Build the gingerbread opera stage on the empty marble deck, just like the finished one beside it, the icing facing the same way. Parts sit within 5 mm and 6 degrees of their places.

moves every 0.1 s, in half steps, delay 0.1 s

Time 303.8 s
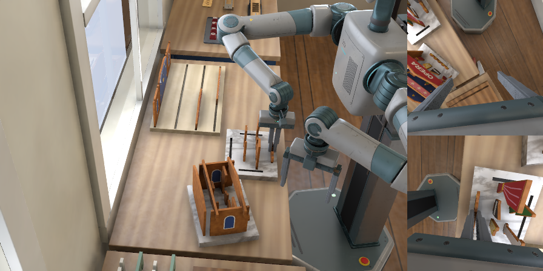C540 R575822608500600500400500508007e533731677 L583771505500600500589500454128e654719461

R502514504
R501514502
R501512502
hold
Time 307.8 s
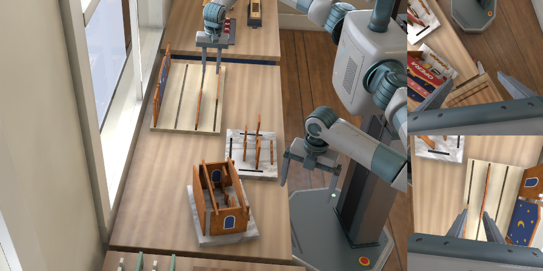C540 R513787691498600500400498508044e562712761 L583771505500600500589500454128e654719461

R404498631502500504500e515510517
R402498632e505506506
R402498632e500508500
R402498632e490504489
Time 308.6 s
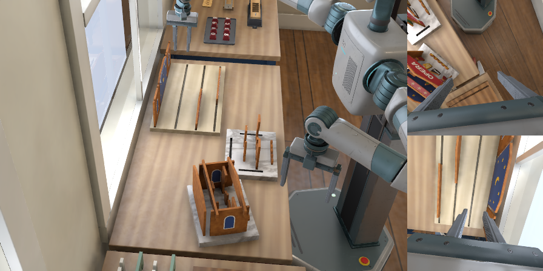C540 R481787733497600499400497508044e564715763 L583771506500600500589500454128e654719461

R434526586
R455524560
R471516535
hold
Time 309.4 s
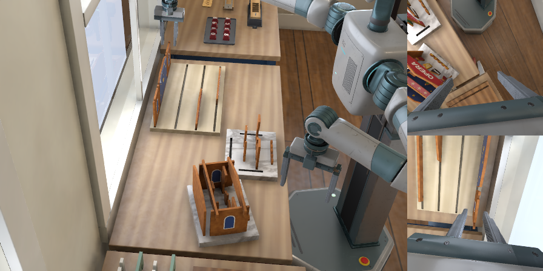C540 R468792751496600500400496508044e556719754 L583771506500600500589500454128e654719461

hold
R502498499
R501498497
hold
hold
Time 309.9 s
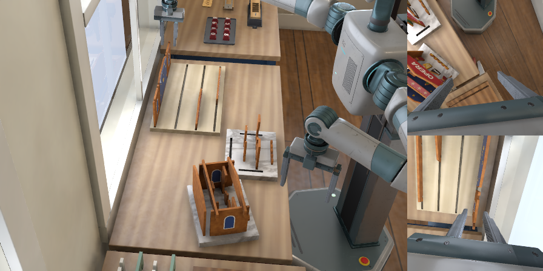C540 R468792751496600500400496508044e556719754 L583771506500600500589500454128e654719461

hold
hold
R503510501
R504522500
R504546500
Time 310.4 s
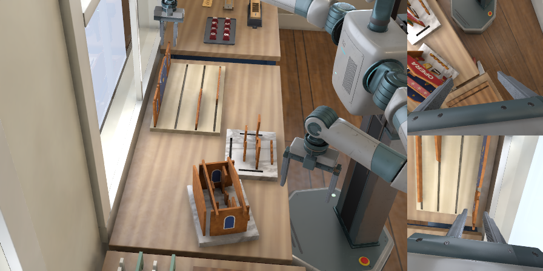C540 R468793751496600500400496508044e556719754 L583771506500600500589500454128e654719461

R503562501
R503562501
R502548499
R502528499
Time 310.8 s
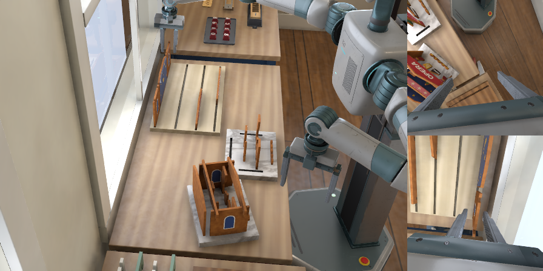C540 R468802751496600500400496508044e555723754 L583771506500600500589500454128e654719461

R502512499501500502460
R503504501501500502460
R503498501500500500460
R503498501
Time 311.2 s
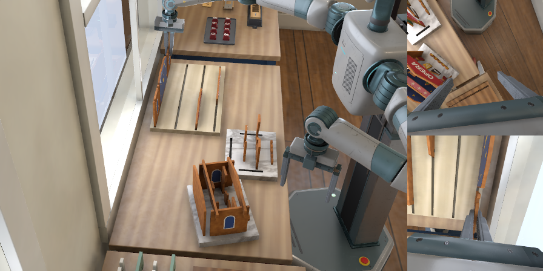C540 R468805751496600500400496508009e555725754 L583771506500600500589500454128e654719461

R503496501
R503488501
R503472501
R503442501
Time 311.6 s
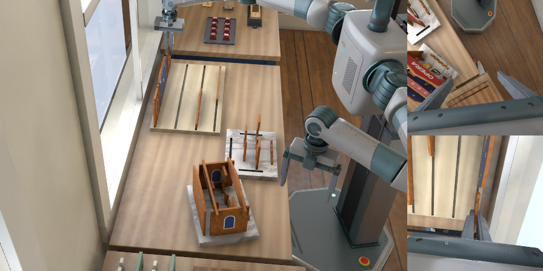C540 R468805751496600500400496508007e555725753 L583771506500600500589500454128e654719461

R504414498
R504382498
R504358498
R503346501e494424485
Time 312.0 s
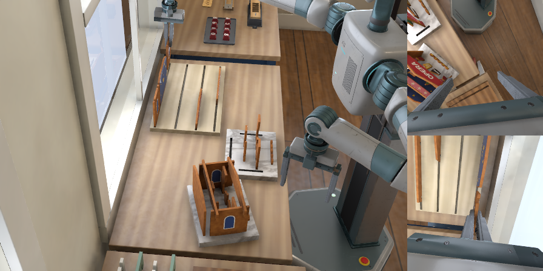C540 R468791751496600500400496508007e556720754 L583771506500600500589500454128e654719461

R504348498e494426480
R506368495500498500500
R510394486500496500500
R519430467502490499500
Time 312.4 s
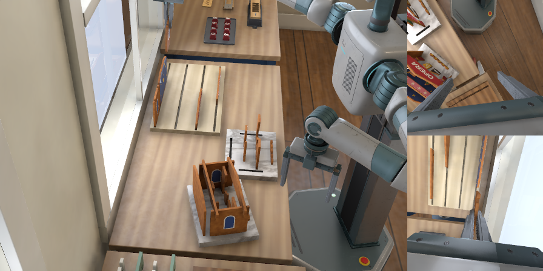C540 R468768750496600500400496508007e556708753 L583771506500600500589500454128e654719461

R531458443502484499500
R548480414502476499500
R562490389500470500500
R572494370499466498500
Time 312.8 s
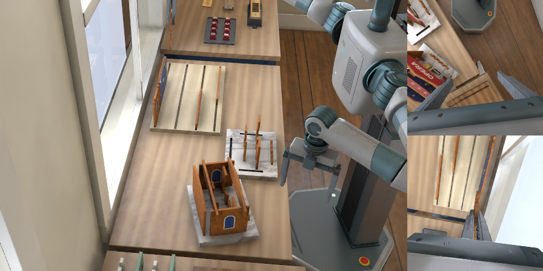C540 R473761741496600501400496498007e558704755 L583771506500600500589500454128e654719461

R575496359499462498500
R577498354501462497500e501490497
R578498351501460497500
R578498351499460498500
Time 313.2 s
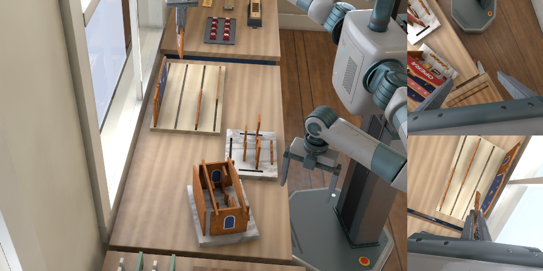C540 R484761719496600501403496478007e561703758 L583771506500600500589500454128e654719461

R580498350499460498500
R579498353498460496500
R579500353498460496500e468484456
R579498353498460496500
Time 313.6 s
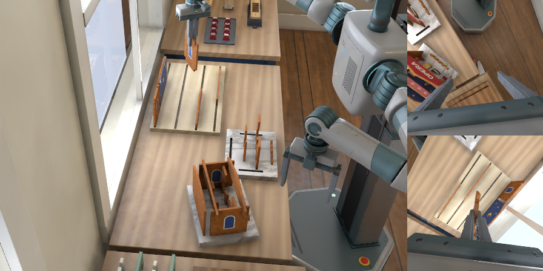C540 R494760698496600501409497460007e559702755 L583771506500600500589500454128e654719461

R579498353499460498500
R579498353501460497500
R579500353501460497500
R577500354499460498500e450484409
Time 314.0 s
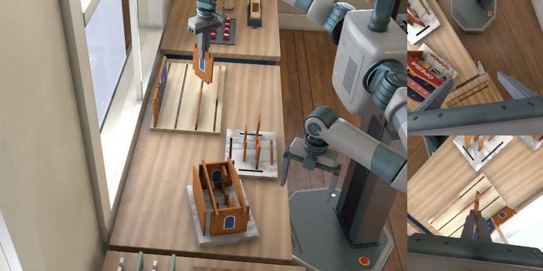C540 R508760671497600501422498438007e553699746 L583771505500600500589500454128e654719461

R577498354499462498500e453484405
R578498356499462498500e454482395
R578498356499462498500e456484385
R578498356499460498500e459486377
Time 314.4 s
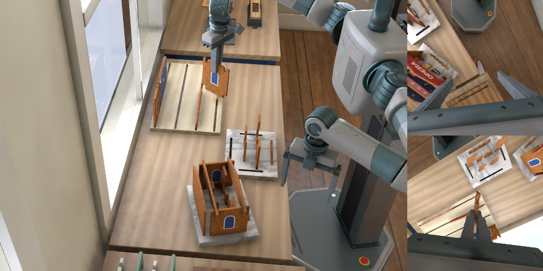C540 R518760650498600501435499424007e545696731 L583771505500600500589500454128e654719461

R578496356499460498500e463488373
R578496356499460498500e468490365
R577498358499460498500e474492360
R576498356499460498500e481494356
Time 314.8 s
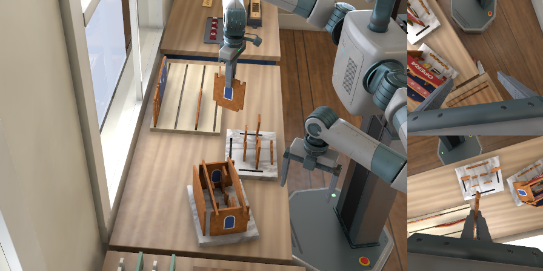C540 R532760623499600501455500410007e539693711 L583771505500600500589500454128e654719461

R576498356497462499500
R575498359497462499500
R575500366498464501500
R565512383500468500500
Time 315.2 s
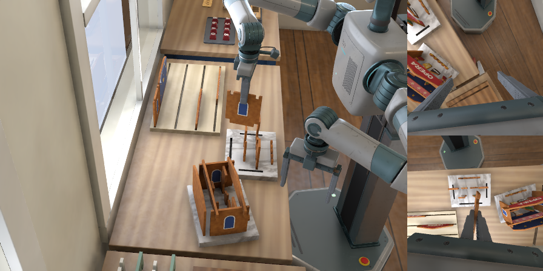C540 R542760603500600500473500404007e536692687 L583771505500600500589500454128e654719461

R554530404500474500500
R536562436499482498500
R522590464497488499500e495552455
R510618486
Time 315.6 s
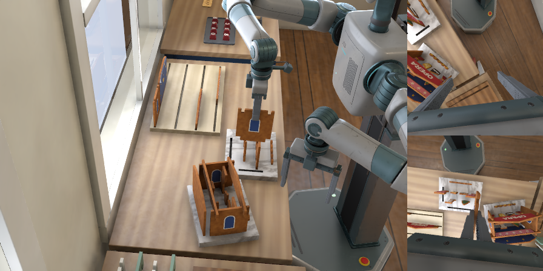C540 R552766584500600501490501401007e537695669 L583771505500600500589500454128e654719461

R504636495
R504634500
R503620501
R503588501
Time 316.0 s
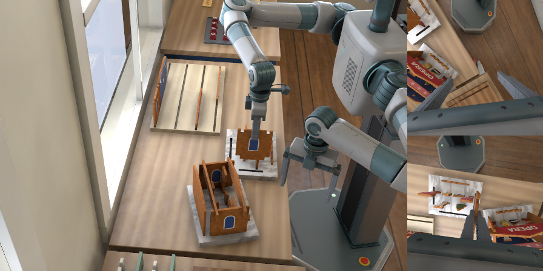C540 R552788583500600500492500400007e535707666 L583771505500600500589500454128e654719461

R502560504
R501530502
R502514504
hold
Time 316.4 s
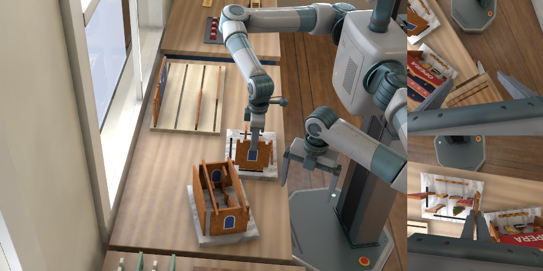C540 R553798583500600500492500400007e535715665 L583771505500600500589500454128e654719461

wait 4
R502496504
R501496506
hold
hold
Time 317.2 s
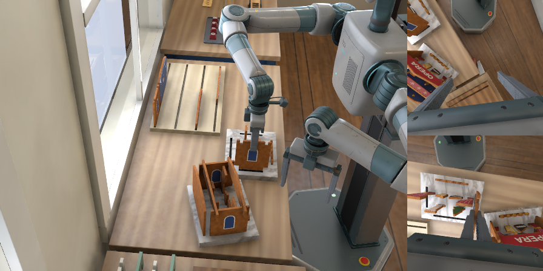C540 R553798583500600500492500400007e534715665 L583771505500600500589500454128e654719461

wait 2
R503500501
R504504500
R504508500
R504510503
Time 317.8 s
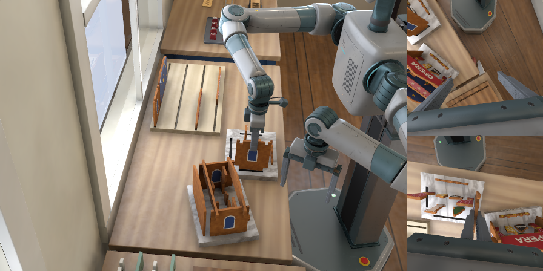C540 R553799583500600500492500400007e534715665 L583771505500600500589500454128e654719461

R502512504
R502512504
R502512504
R503512501
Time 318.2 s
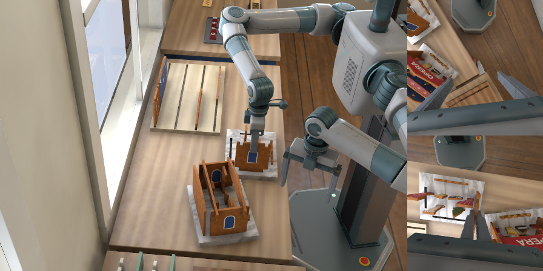C540 R553801583500600500492500400007e534716665 L583771505500600500589500454128e654719461

R503514501
R503514501
R501514502
hold
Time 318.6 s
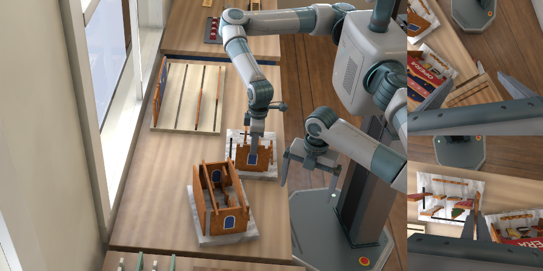C540 R553803583500600500492500400007e534718664 L583771505500600500589500454128e654719461

R502504504
hold
hold
R501500502500500500510
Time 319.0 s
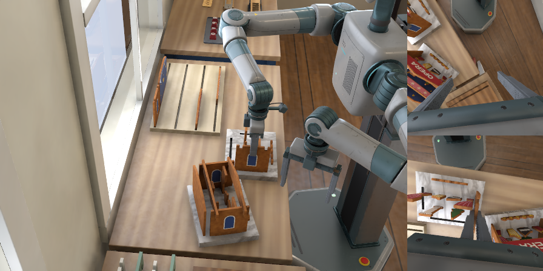C540 R553804583500600500492500400007e534719665 L583771505500600500589500454128e654719461

R501500502500500500509
hold
hold
R504494503
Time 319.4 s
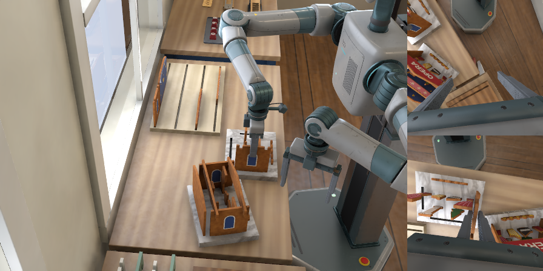C540 R553805583500600500492500400016e534719665 L583771505500600500589500454128e654719461

R504484503
R504468503500500500528
R501444502
R501428502
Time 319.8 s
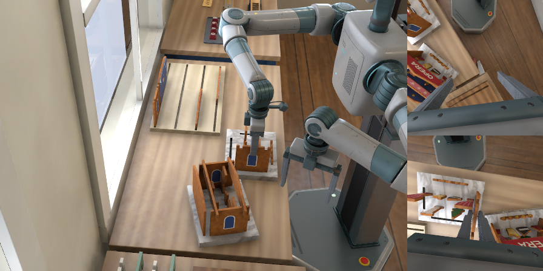C540 R553803583500600500492500400016e534718665 L583771505500600500589500454128e654719461

R500428504
R496442509500502500500
R483466520500510500500
R461482534501518502500
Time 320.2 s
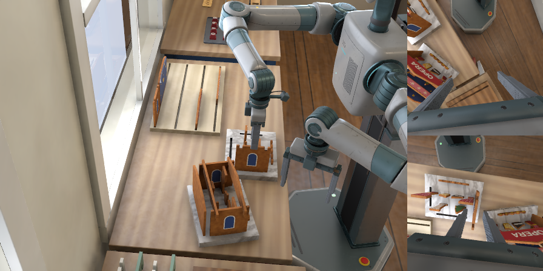C540 R553792584500600500491500400044e535712666 L583771505500600500589500454128e654719461

R437494556501532502500e492488558
R415498576501542502500
R397498592498552501500
R384498601498556501500
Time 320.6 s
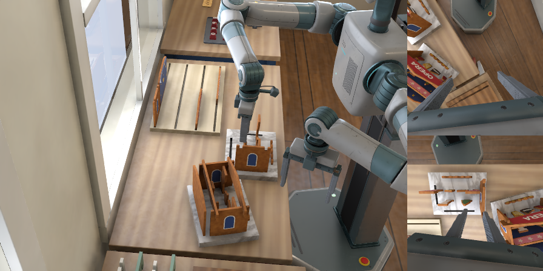C540 R542790592499600500474500403044e534709674 L583771505500600500589500454128e654719461

R378498607499560503500
R376500608501562502500
R376498608501562502500
R376498608499562503500
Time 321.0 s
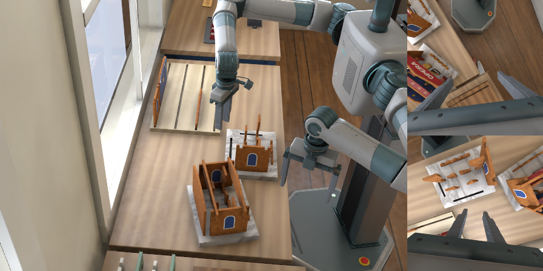C540 R522790609499600500444499417044e533710691 L583771505500600500589500454128e654719461

R377498609499560503500
R377498609499560503500
R377498609499562503500e508506554
R376500608499562503500e507502539
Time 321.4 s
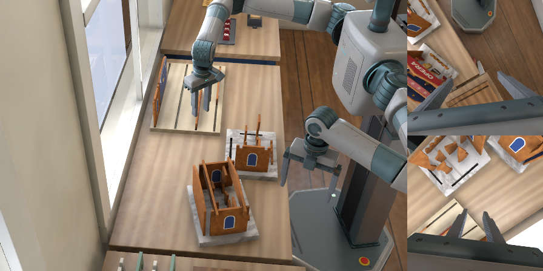C540 R502790626498600500419499441044e534711704 L583771505500600500589500454128e654719461

R374500609499562503500e505508531
R376498608499560503500e504510521
R377498609499560503500
R381498605497558504500
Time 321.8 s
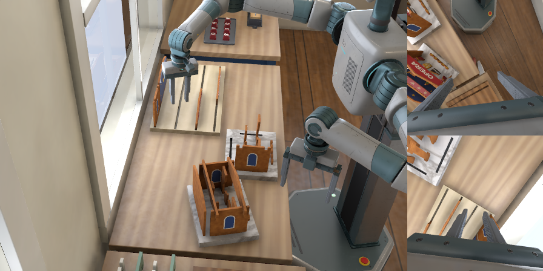C540 R484791641498600500405498468044e535712710 L583771505500600500589500454128e654719461

R393498594500554504500
R410498578500544504500
R435504557500532504500
R459508537499520503500
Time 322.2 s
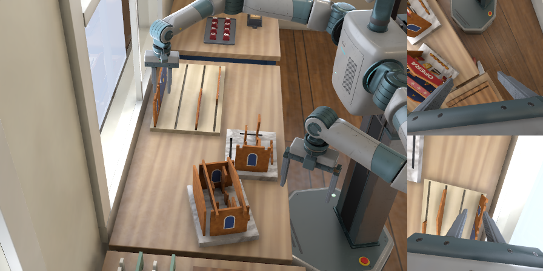C540 R466791657497600500400497499044e535714710 L583771505500600500589500454128e654719461

R479508520
hold
R499500503501502502500
hold
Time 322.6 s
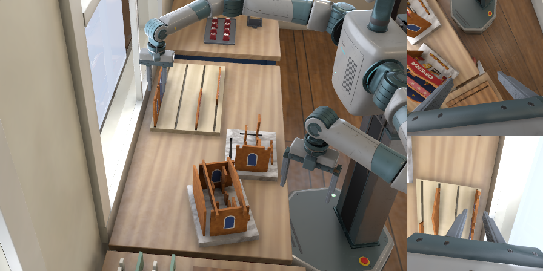C540 R460792661497600500400497508044e534716708 L583771505500600500589500454128e654719461

hold
R503508501
R501522502
R503546501
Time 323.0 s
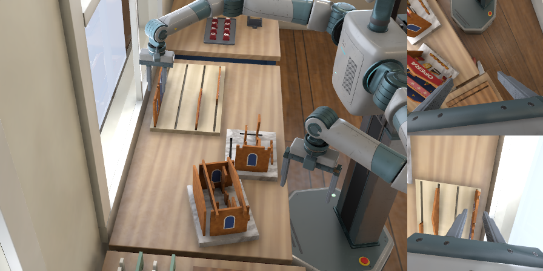C540 R460792661496600500400496508044e534716708 L583771505500600500589500454128e654719461

R501562502
R504562503
R502548504
R504528503
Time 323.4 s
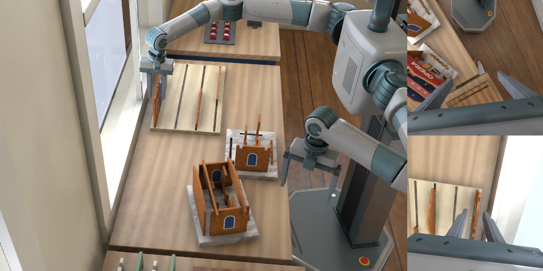C540 R460801661496600500400496508044e534721708 L583771505500600500589500454128e654719461

R504514503500500500460
R503504501500500500460
R501500502500500500463
hold
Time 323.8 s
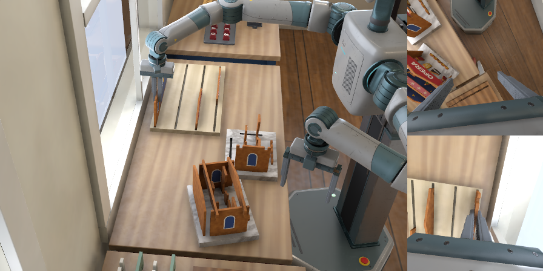C540 R460805661496600500400496508007e534723707 L583771505500600500589500454128e654719461

R501496502
R503486501
R503470501
R504440503
R508410503498498501500
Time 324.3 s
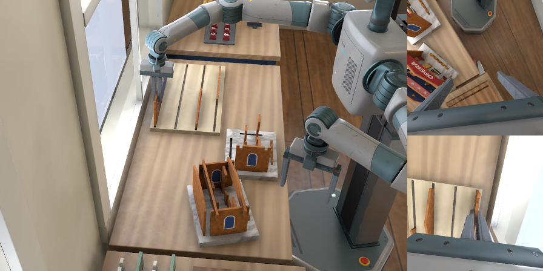C540 R460803661496600500400496508007e534722707 L583771505500600500589500454128e654719461

R521376498500492500500
R541356492500482500500
R573354484502468499500
R602370476502454499500e524420551
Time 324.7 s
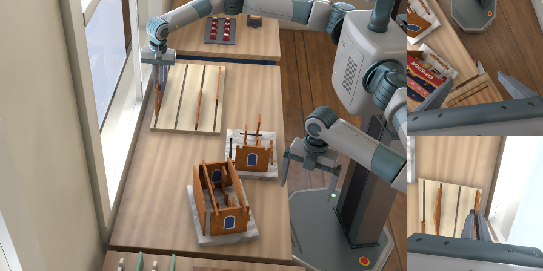C540 R463787661496600500400496504007e535713711 L583771505500600500589500454128e654719461

R632402472501440497500e526436559
R653434465503430496500e528450558
R665464461502426495500
R668484460502424495500
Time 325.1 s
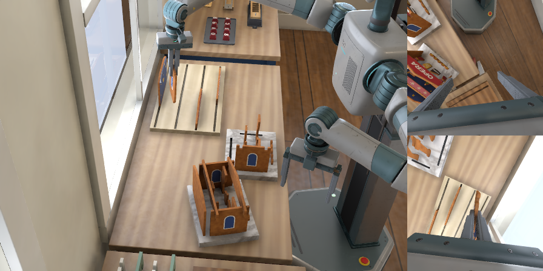C540 R481769656495600500403496475007e540701721 L583771505500600500589500454128e654719461

R668494460502422495500
R668498460502422495500
R670500459502422495500e506492511
R670500459502422495500e501490497
